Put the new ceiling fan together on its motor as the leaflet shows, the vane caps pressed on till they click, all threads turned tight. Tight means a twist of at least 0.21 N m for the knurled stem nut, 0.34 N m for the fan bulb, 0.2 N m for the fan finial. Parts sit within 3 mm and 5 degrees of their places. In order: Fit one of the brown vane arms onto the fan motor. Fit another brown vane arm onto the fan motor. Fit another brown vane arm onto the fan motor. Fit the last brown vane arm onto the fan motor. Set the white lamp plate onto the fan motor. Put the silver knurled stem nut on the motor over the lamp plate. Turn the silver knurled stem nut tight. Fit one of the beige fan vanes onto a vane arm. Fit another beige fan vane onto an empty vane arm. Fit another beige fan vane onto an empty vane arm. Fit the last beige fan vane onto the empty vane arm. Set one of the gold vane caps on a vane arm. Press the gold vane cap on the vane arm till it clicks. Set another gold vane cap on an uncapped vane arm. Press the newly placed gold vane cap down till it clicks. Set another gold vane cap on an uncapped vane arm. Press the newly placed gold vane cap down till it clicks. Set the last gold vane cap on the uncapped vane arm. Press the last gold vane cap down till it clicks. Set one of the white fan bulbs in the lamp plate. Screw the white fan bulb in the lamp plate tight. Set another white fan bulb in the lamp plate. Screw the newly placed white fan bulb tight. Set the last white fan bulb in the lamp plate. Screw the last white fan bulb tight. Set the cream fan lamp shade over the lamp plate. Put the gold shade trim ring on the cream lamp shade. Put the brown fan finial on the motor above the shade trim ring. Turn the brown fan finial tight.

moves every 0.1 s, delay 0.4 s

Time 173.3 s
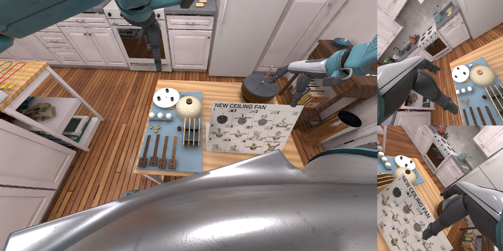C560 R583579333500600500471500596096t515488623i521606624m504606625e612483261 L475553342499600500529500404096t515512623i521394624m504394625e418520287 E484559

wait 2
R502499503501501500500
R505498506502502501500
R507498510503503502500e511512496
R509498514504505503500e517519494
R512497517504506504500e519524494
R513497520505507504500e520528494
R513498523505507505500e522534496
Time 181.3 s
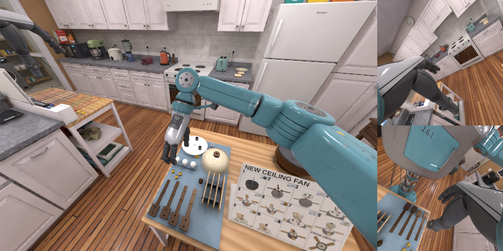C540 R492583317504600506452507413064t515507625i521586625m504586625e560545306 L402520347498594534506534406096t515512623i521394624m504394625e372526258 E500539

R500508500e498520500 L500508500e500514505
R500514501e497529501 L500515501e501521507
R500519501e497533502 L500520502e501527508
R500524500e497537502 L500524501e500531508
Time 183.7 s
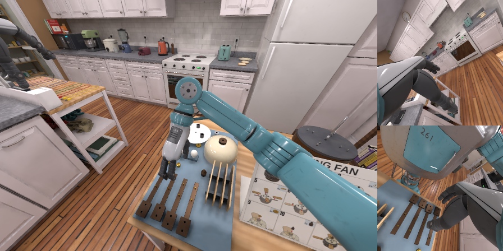C540 R492585305504600505451506413064t515507625i521586625m504586625e557564300 L402522335498594534506534406096t515512623i521394624m504394625e372538258 E500539

R500500499
hold
hold
R500501501
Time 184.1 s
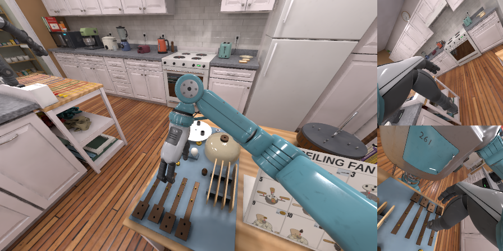C540 R492582302504600506451507413064t515507625i521586625m504586625e556565299 L402519331498594534506534406096t515512623i521394624m504394625e373538259 E500539

B497499504
B487495518
B474490535
L500498496501500500500 B464486548
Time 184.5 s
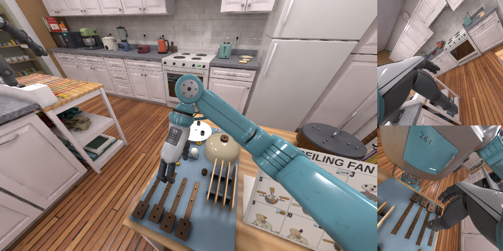C540 R492582302504600506451507413064t515507625i521586625m504586625e556565299 L402519331498594534506534406096t515512623i521394624m504394625e373538259 E500539

B463485550
B469488541
B482494524
hold
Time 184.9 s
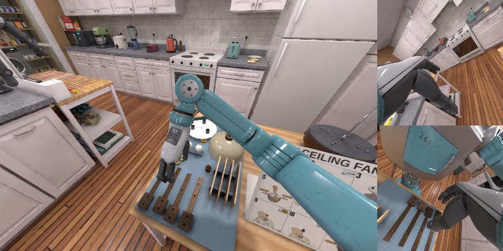C540 R492582302504600506451507413064t515507625i521586625m504586625e556565299 L402519332498594534506534406096t515512623i521394624m504394625e373538259 E500539

hold
hold
hold
hold
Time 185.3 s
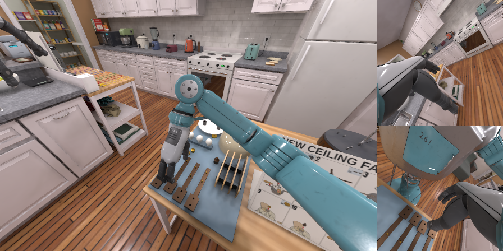C540 R492582303504600506451507413064t515507625i521586625m504586625e556565299 L402519332498594535506535406096t515512623i521394624m504394625e373538259 E500539

hold
hold
hold
hold
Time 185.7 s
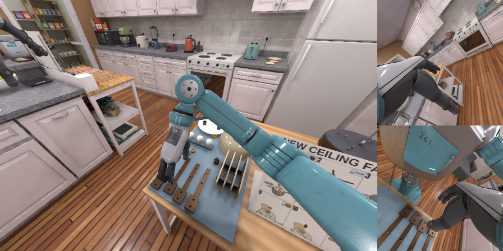C540 R492582303504600506451507413064t515507625i521586625m504586625e556565299 L402519332498594534506534406096t515512623i521394624m504394625e373538259 E500539

R500508500e505500500
R500519500e510500500
R499533500e515501500
R499545500e517502500
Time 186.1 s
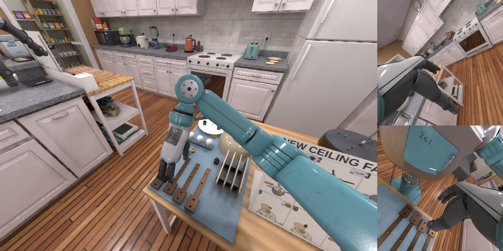C540 R492582303504600506451507413064t515507625i521586625m504586625e556565299 L402519332498594534506534406096t515512623i521394624m504394625e373538259 E500539

R499551500e515503499
R500550500500500501500e510509496
R500539500
R500525500
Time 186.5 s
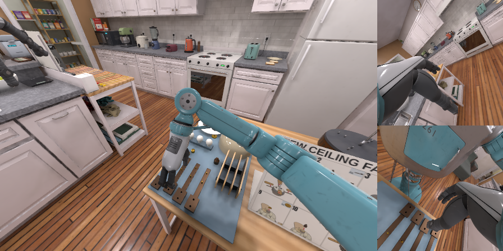C540 R492593302504600506451507413064t515507625i521586625m504586625e560565299 L402519332498594534506534406096t515512623i521394624m504394625e373538259 E500539

R500512500
hold
hold
hold
